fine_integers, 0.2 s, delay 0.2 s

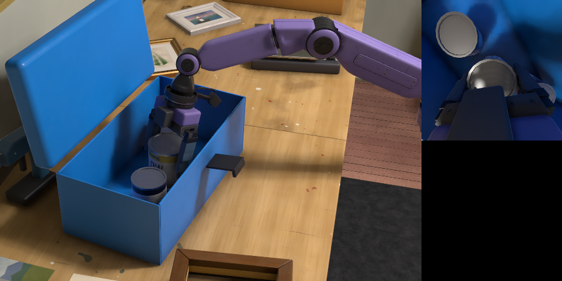R 676 118 970, 17 24 -96, 83 -56 0, 94. Camera 318 1290 1864, 18 -80 -57, -97 -23 2
67561,11794,96981,-26365,-13946,-3917,9400

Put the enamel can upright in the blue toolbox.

67365,11645,97814,-26351,-13939,-3879,9400
